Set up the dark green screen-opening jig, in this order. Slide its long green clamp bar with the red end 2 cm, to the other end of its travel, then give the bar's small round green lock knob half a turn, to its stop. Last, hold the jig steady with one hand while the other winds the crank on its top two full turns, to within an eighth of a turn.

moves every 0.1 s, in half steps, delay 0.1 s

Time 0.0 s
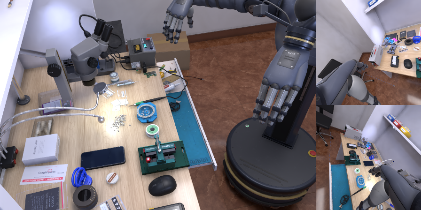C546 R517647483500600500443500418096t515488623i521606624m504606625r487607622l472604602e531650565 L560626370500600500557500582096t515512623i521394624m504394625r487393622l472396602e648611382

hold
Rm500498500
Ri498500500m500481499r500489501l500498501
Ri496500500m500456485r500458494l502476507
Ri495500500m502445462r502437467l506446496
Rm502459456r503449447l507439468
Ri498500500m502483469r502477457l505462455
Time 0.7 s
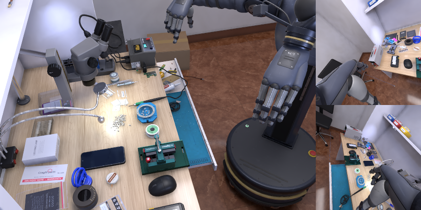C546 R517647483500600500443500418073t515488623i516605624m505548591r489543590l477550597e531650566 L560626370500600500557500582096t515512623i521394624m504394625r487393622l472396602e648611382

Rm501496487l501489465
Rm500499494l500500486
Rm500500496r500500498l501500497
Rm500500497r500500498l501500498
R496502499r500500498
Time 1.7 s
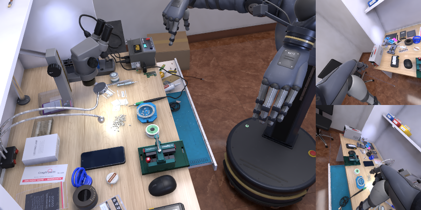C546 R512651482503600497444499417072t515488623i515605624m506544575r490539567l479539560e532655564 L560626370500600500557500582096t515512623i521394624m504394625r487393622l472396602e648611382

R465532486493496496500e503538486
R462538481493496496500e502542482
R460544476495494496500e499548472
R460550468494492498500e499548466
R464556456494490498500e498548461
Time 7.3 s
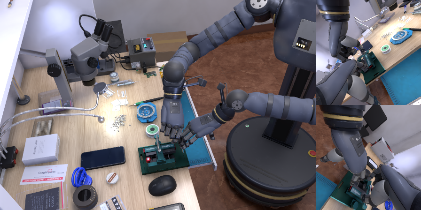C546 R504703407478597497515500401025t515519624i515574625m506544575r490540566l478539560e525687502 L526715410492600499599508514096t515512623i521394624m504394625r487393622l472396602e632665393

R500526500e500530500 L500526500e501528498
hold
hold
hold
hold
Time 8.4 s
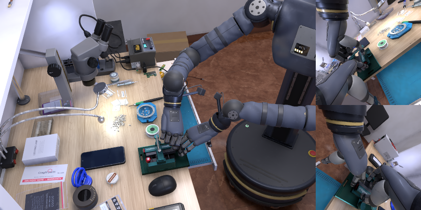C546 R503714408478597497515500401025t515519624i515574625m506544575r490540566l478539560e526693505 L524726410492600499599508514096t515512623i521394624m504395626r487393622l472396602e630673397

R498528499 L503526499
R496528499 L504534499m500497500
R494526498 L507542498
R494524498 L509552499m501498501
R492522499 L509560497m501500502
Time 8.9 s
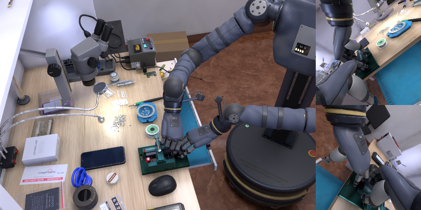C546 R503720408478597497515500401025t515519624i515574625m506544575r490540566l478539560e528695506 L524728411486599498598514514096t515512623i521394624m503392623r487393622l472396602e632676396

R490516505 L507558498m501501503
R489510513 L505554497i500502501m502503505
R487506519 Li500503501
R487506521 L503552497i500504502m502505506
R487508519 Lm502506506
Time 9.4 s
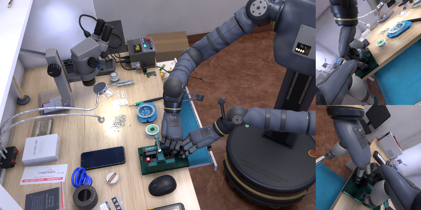C546 R503721412477597496515500401027t515519624i515577625m506544575r490540566l478539560e528696510 L525729411482598497597518514096t515512623i521392623m503390622r487393622l472396602e634678396

R489508515i501497500 Li500505502m502507506
R489508509
R489508507i501496500 Lm503508506
Ri500495500
Ri500493500 Lm503508505
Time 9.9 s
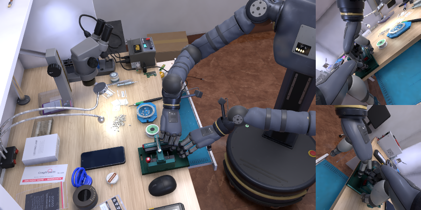C546 R502721415477597496515500401028t515519624i515579626m506544575r490540566l478539560e527695513 L525729411481598497597519514096t515512623i521395624m503391625r487393622l472396602e634678395

Lm503509505
Ri501491499
R490506499i501490499 Li500501500m503510504
R492494497i501489499
R495478496 Li500499500m503511504
R495464496499502496500i501489498
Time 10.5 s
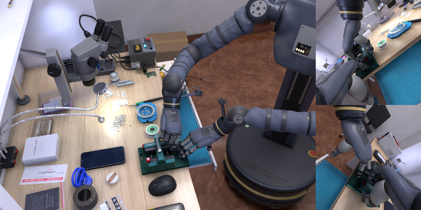C546 R503718415477597497515500401027t515519624i515577626m506544575r490540566l478539560e527695512 L525729411481598497597520514096t515512623i521398625m504392625r487393622l472396602e634678395

R494464500501506492500i501489498 Li500497499m503511504
R489480509499512483500i500502500 Li500497499
R482496522498520474500i499506501
R478504528500522468500i499507501 Li500497499m503512503
R476506528500522468500 L503556499
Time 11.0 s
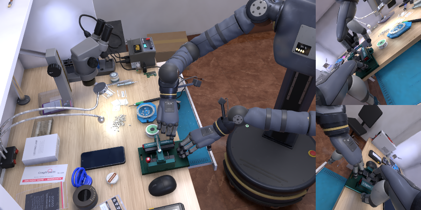C546 R502712420494600498501498400025t515519624i515573625m506544575r490540566l478539560e525693515 L525729411481598496597520514096t515512623i521394624m504391625r487393622l472396602e634678395

R476506528497524470500 Li501500500m503513504
R478508528497524470500 Li500501500
R478508528497522470500 Lm503514505
R479508525497524470500
R480510516496526473500
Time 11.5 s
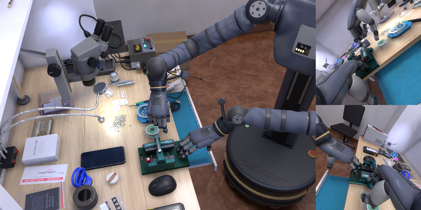C546 R499711428521597493477498403026t515519624i515575625m506544575r490540566l478539560e526693521 L525729411481598496597519514096t515512623i521394624m504392624r487393622l472396602e634678395

R478514508492528478500 Lm503515505
R478518501489532482500
R478518495488532485500 Lm503516505
R479518493488532485500
R481518494488532485500
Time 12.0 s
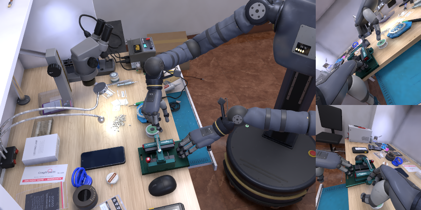C546 R496713429533591475449494414026t515519624i515575625m506544575r490540566l478539560e530698526 L525729411481598496597519514096t515512623i521394624m504392624r487393622l472396602e634678395

R481520494489532488500 Lm503517506
R481520494489534488500
R482518492488534485500
R482520492488532485500 Lm503517505
R481520494488532485500
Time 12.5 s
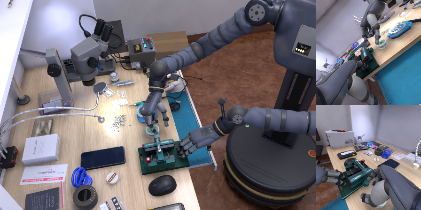C546 R493716427532583454424493435026t515519624i515575625m506544575r490540566l478539560e536704529 L525729411481598496597519514096t515512623i521394624m504392625r487393622l472396602e634678395

R483520494488532485500
R483520494487532487500 Lm503517504
R484520492487532487500 Lm503518504
R484520492488532485500
R484518492490530486500
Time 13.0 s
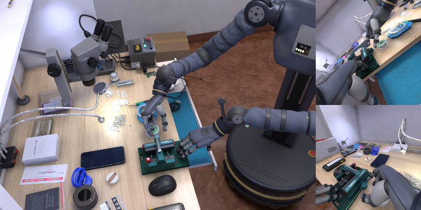C546 R490718426524572435408497462026t515519624i515575625m506544575r490540566l478539560e545712527 L524729411481598496597519514096t515512623i521394624m504393625r487393622l472396602e634678395

R487516494494520492500
hold
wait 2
Lm503518504
hold
R491512495
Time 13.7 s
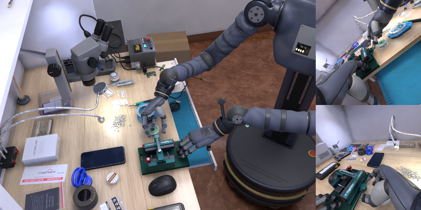C546 R489719425521569431405499470026t515519624i515575625m506544575r490540566l478539560e548715526 L524729411481598496597519514096t515512623i521394624m504393625r487393622l472396602e634678395

R487514494
R487514494
hold
hold
R493510496t500501500i500499500
R495516490t500505500i500495500
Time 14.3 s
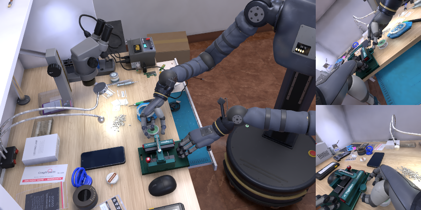C546 R488720425521569431405499470026t515519624i515575625m506544575r490540566l478539560e548715525 L524729411481598496597519514096t515512623i521394624m504393625r487393622l472396602e634678395

R494520485
R495520484t500501500i500499500
R494520485t500507499i500493499m500500498r500500499l501500499 Lm503519504
R494518487t500501500i500498500m500500499
R493514489t500505499i500494499
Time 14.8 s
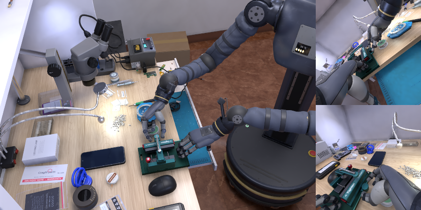C546 R489723422521570431405499470016t515525624i515568625m506544574r490540566l479539560e548715523 L524729411481598496597519514096t515512623i521394624m504393625r487393622l472396602e634678395

R494512494t500498501i500502501m500500501
Ri500502500r500500501
hold
hold
R493508496t500506500i500496500
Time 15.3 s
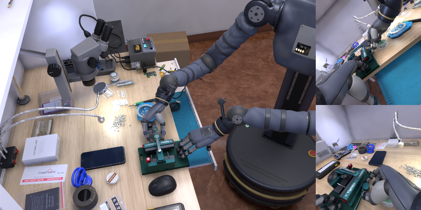C546 R489724421521570431405499470018t515524625i516569625m506544574r490540566l479539559e549716522 L524729411481598496597519514096t515512623i521394624m504393625r487393622l472396602e634678396

hold
Rt500506499
Rt500501499i500496500
Ri500496500
Ri500496500
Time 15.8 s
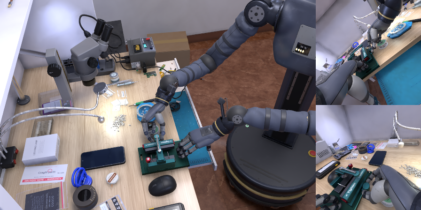C546 R489724421521570431405499470012t515527624i516564625m506544574r490540566l479539559e549716522 L524729411481598496597519514096t515512623i521394624m504393625r487393622l472396602e634678396

Rt499500500i500495500
Rt500506499i500494499r500500499
Rt502521494i503482493m500500497r500500497l500500498
Rt504533487i506471485
Rt504535484i506468483m500500497r500500497l501500497 Lm502519504
Rt504536484i507468483m500500497r500500497
Rm500500497r500500497l501501498
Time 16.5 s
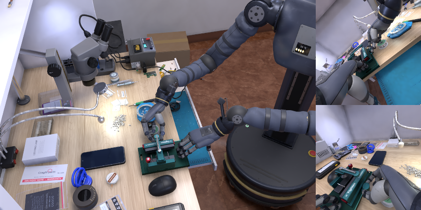C546 R489724421521570431405499470008t516529624i516560625m506544571r490540563l479539557e549716522 L524729411481598496597519514096t515512623i521394624m504393625r487393622l472396602e634678396

Rm500500497r500500497l500500498
Rm500500497r500500497l500500498
hold
Rm500500497r500501497l500501498
R492506499
Rm500500497l500501498
hold
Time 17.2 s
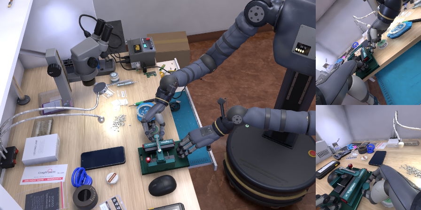C546 R489724421521570431405499470008t516529624i516560625m507544564r490540557l478541552e549716522 L524729411481598497597519514096t515512623i521394624m504393625r487393622l472396602e634677396

Rm500501498r500501499l500501499
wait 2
R494508498501506498500r499502499
R494508500501516498500 Lm503519505
R496506501501522498500 L509558499
R496508501501526498500
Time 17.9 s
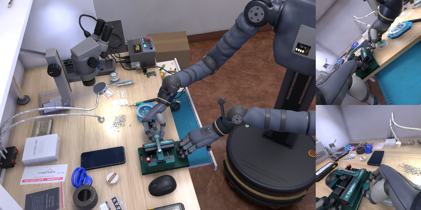C546 R489724421514569429402500480008t514530624i516561625m507545563r490543556l478542551e552718520 L524729411481598497597519514096t515512623i521394624m504393625r487393622l472396602e634678395

R496508501500526500500
R496508501500526500500
R493508502501528498500 Lm503521504
R493508502503530499500
R495510503502530501500t509533486
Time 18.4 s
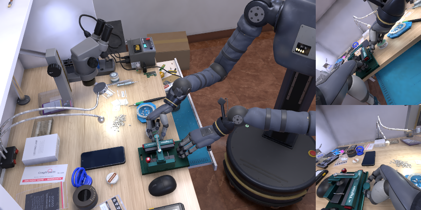C546 R490723421497569428400500505007t511531623i515561625m507545563r490543556l478542551e562723512 L524729411481598497597520514096t515512623i521394624m505393625r487393622l472396602e634678395

R495510503502528501500 Lm502521504
R493510502501528498500e525506475
R496510501501530498500e511502485 Lm502521504
R496510501502530501500e504500489
R496510501502528501500e500500487
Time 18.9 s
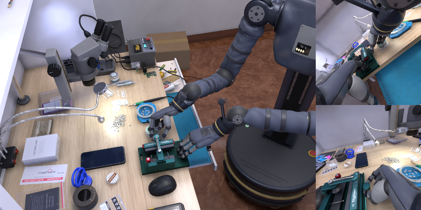C546 R490723421478569431405500530007t512531623i516561625m507545563r490543556l478542551e567725506 L524729411481598497597520514096t515512623i521394624m504393625r487393622l472396602e634678395

R496510501503528499500e496498488 Lm502521504
R496510501503528499500e494496487
Rt510533485e496498492
R493510502501506498500
hold
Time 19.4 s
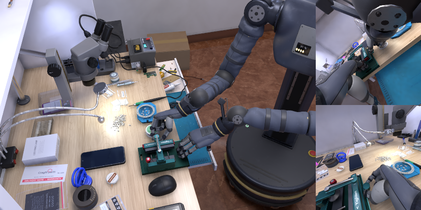C546 R490724421467569435411500545007t512531623i516561625m507545563r490543556l478542551e566724504 L524729411481598497597520514096t515512623i521394624m504393625r487393622l472396602e634678395

Lm502522504
Rt508526491i505474489
R491510503502494501500t503509498i501491497
R489510503502486501500t500499500i500501500
R489510503503482499500t500498500i500502500
R489510501503480499500t499498499i500504500
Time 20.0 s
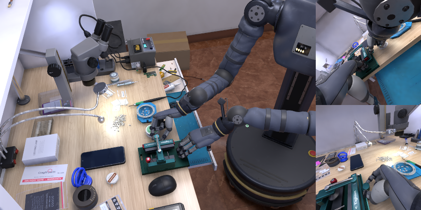C546 R490723422471569433408500539011t513528624i515562625m507545563r490543556l478542551e564724508 L524729411481598497597520514096t515512623i521394624m504393625r487393622l472396602e634678395

R491510497501484498500t499499499
R491510497501490498500
R492508497501492498500i500501500
R492508497501490498500
R493508496500480500500
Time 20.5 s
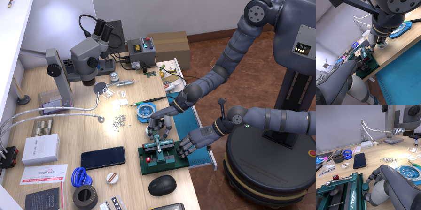C546 R489724422480569431404500528015t512526623i515566625m507545563r490543556l478542551e561723512 L524729411481598497597520514096t515512623i521394624m504393625r487393622l472396602e634678395

R493508496500470500500e464482545
R491506497501464498500t502501501i500501500m500499505r500498504l501498502e455474553
R488508498501462498500m500499506r500499504l501498506
R488508498501462498500t503501501m500499504r500498507l500499504
R489508496501462498500m500498504l500499503 Lm503523504
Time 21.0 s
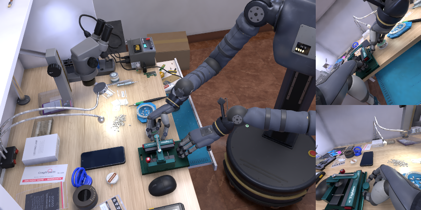C546 R490724422501569428400499498014t513527624i515567626m507544568r490541560l479540555e550716524 L524729411481598497597519514096t515512623i521394624m504393625r487393622l472396602e634677395

R489508496501462498500m500498504r500499505l500500502
R489508494501464498500r500500502
R489508496500464500500m500500502r500500502l501500502
R489508496501462498500m500501502
R487506494501462498500r500500501l500500502
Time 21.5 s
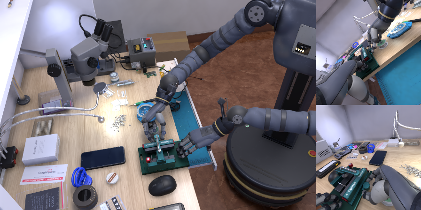C546 R489724421526570433407499463013t515527624i515567626m507542572r490540565l479539558e537704531 L524729411481598496597520514096t515512623i521394624m504393625r487393622l472396602e634677395

R488506492501466498500l500500501
R491508495499480497500m499501501
hold
R495508496500498500500 Lm502523504
hold
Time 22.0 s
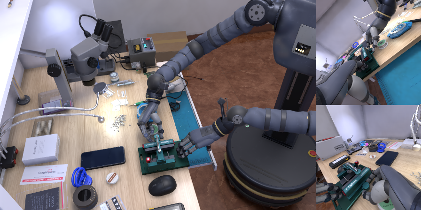C546 R489724421539569440416500445013t515527624i515567626m506543574r490540566l478539559e534701530 L524729411481598496597520514096t515512623i521394624m504393625r487393622l472396602e634677395

hold
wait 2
Rt500504500i500495500
hold
Rt500504500i500494500
Rt501505499i501493498
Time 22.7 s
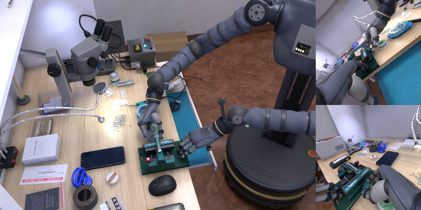C546 R489724421539570440417499445010t515529624i515564626m506543574r490540566l478539559e534701530 L524729411481598496597520514096t515512623i521394624m504393625r487393622l472396602e634677395

Rt502518494i503480493m500500498r500500498l501500498
Rt504531487i506469485m500500497r500500497
R494508498501504498500t504534484i506466482l501500497
R494508498501512498500t504534484i507465482m500500497r500500497
R494508500501520498500m500500497r500500497l501500498
R496508501501526498500m500500497l500500498
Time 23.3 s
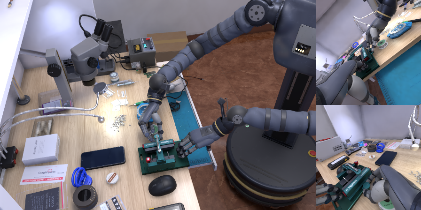C546 R489724421535569437412500452006t514532624i516563625m506544570r490540562l479539556e535702531 L524729411481598496597520514096t515512623i521394624m504393625r487393622l472396602e634677395

R496508499500528500500t506533485m500500497r500500497l500500498
R496508501500528500500
R494510500501530498500m500500497r500501497l500501498
R494510500503530499500
R496508501502530501500t508532485m500500497r500501498l500501498
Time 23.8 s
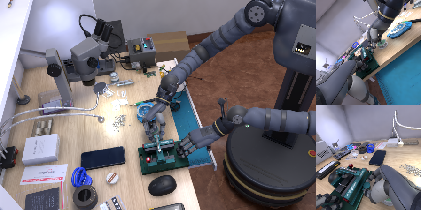C546 R490723421517569430403500476006t512533623i516563626m506544565r490540558l479540553e542709530 L524729411481598496597519514096t515512623i521394624m504393625r487393622l472396602e634677396

R496510499500530500500
R494510498500528500500 Lm503524504
R494510498500528500500t510531486m500501499r500501499l500501499
R494510498501530498500e531526470
R494510498503530499500
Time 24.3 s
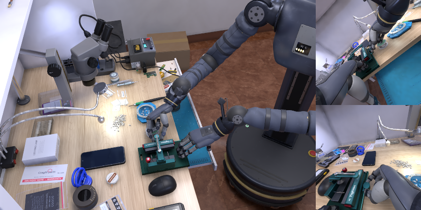C546 R490723421498569428400500503005t511534623i516563626m506544563r490541556l478541551e552717523 L524729411481598497597520514096t515512623i521394624m504393625r487393622l472396602e634678396

R494510498502530501500t511531486r499502499 Lm502524504
R494510498500530500500
R495510496500530500500
R495510496502530501500
R495510496503530499500 Lm502525504
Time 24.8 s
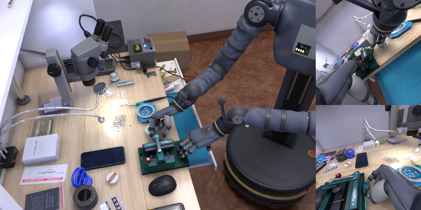C546 R490723421478569431405500530006t511534623i516563626m506545563r490543556l478542551e560722512 L524729411481598497597519514096t515512623i521394624m504393625r487393622l472396602e634678395

R495510496501530498500t512531486
R495510496500524500500
R492508497502512501500
hold
hold
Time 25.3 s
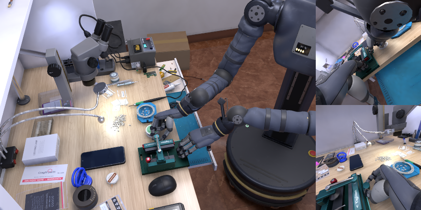C546 R490723421468569435410500544006t512534623i516563626m506545563r490543556l478542551e564724505 L524729411481598497597519514096t515512623i521394624m504392625r487393622l472396602e634678396

hold
Rt513531486
Rt510524490i504472488 L509556499m502527503
Rt504508498i501490497 Lm502528503
R496508494t500499500i500501500 Lm502529503
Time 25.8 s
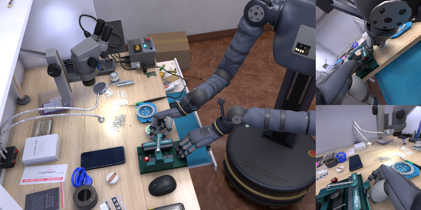C546 R490723422468569435410499544006t512534623i517565626m506545563r490543556l478542551e564724506 L524729411481598497597519514096t515512623i521394624m504390625r487393622l472396602e634678396

Rt499497500i499501500 Lm502530503
Rt500496500i500502499 Li500501501m502531503
Rt500495500i500502499
Rt502493501i500502499m500499505r500498504l500499504 Lm501532503
Rt503492502i499501500m500498507r500499504l500499503
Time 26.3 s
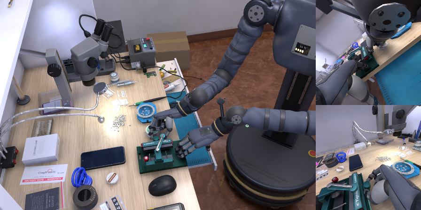C546 R490724421467569436411499545011t512531622i516569625m506544564r490543557l478541551e564724505 L524729411481598497597519514096t515512623i521394624m505390625r487393622l472396602e634678396

Rt504492502i499500500m500498507r500498507l501498506 Lm501533502
Rt504492502i499499500m500500506r500499504l501500503
Rt504493502m500501504r500500503l500500503
Rm500501503r500500502l500500502 L512554496m501534502
Ri500499500r500500502
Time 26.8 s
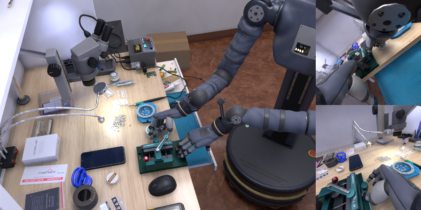C546 R490724421467569435410499545018t515523625i515569625m506543573r490541563l478540557e564724505 L524729411481598497597519513096t515512623i521394624m504390624r487393622l472396602e633678396

Rr500500502
Rt502498500r500500502l501500501
Rt502499500m500500501 L512548496i499500500m501534502
Rr500499501 L509532497
Rt501500500l500499501 L508518496m501534501e482480509
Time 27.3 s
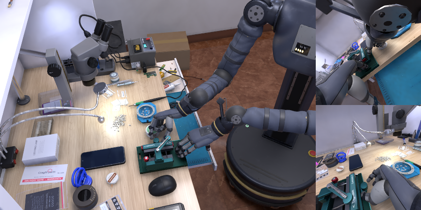C546 R490724421468569436410500545018t516523625i515569625m506543574r490541566l479540559e564724505 L524729411483598497598517513096t515512623i521394624m504391625r487393622l472396602e633677396

L505504497
Rt501500500 L504492499i501500500
Rt501501500 L504482501m500525500
Rt500501500 L500480500m499515499
Rt500501500 L497484501m499490501
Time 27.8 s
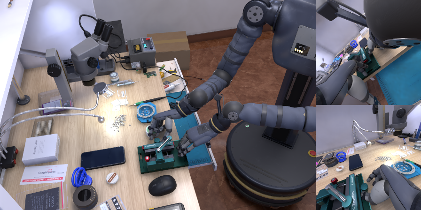C546 R489724421468569436410500545017t516524625i515569625m506543574r490540566l478539560e564724505 L524724411491600499599510514088t515512623i521395625m505423626r487393622l472396602e630672396

Rt500501500 L500494500501500498500m499478501
Lm499477500
R501502498t500502500 Lm500482498
L500502500
R500502500
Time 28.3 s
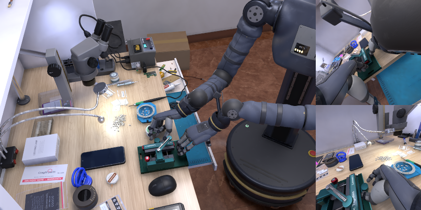C546 R489724421468569436410500545016t515525625i515569625m506543574r490540566l478539560e564724505 L524723411491600499599509514096t515512623i521396625m504396625r487393622l472396602e630671396

Lm500498500
Rt500502499
L500502500
L500504500
hold
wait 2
